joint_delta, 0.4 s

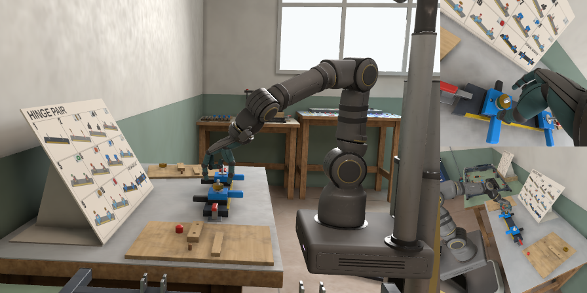R joints -2 -9 32 118 -33 52 74, 407 153 80, 0 0 -100, 93 -38 0, 34, tips 13 9 104, 13 73 106, 5 37 58. Torso joints 402. Base. Camera 336 1143 327, 7 -98 -17, -100 -7 2

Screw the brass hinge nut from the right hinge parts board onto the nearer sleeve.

R548510422457521492402501t500498500i500499500m500500505 B500500500
